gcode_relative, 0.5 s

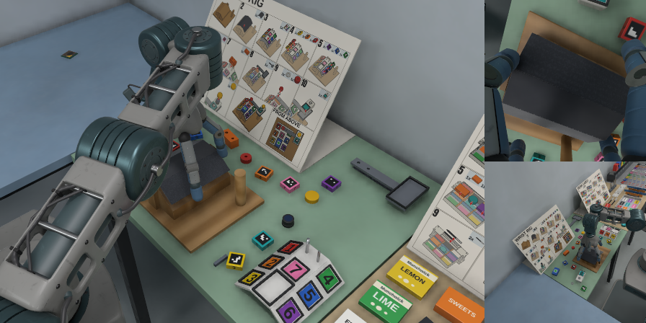R 417 100 81, 0 0 -100, 94 -35 0, 149, tips 0 -83 158, 97 0 156, 0 84 158, -97 0 156. Base. Camera 16 -527 747, 49 55 -67, 74 -67 -1

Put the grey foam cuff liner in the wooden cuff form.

G91 G1 X-0.9 Y-0.5 Z-16.7 A0.0 B0.0 C0.3 S134.3
